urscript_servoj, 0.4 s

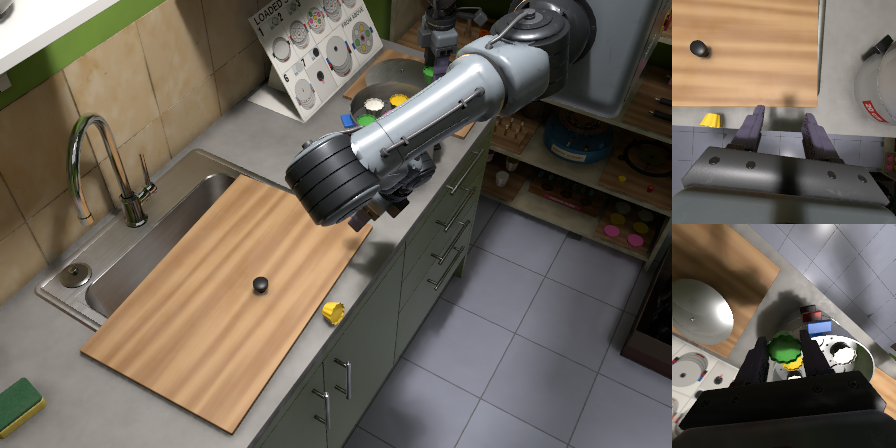R joints 94 34 -113 126 -71 -10 132, 342 -148 227, 1 -1 -100, -74 67 -1, 44. L joints 78 70 -139 138 -9 -59 -73, 284 263 148, 44 -2 -90, -10 -99 -3, 53. Torso joints 668. Base. Camera -163 1062 1138, 36 -56 -74, -85 -53 -1
servoj([1.6388, 0.5983, -1.9742, 2.1996, -1.2454, -0.1705, 2.2969]) # right
rq_move(136) # right
servoj([1.3693, 1.2190, -2.4281, 2.4171, -0.1509, -1.0341, -1.2779]) # left
rq_move(111) # left
set_torso([0.668])
set_base([0.000, 0.000, 0.0000])

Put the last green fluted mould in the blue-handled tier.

servoj([1.6643, 0.4537, -1.9558, 2.1779, -1.2451, -0.1282, 2.4468]) # right
rq_move(162) # right
servoj([1.0269, 1.4206, -2.4014, 2.3462, 0.5255, -0.8178, -1.9393]) # left
set_torso([0.669])
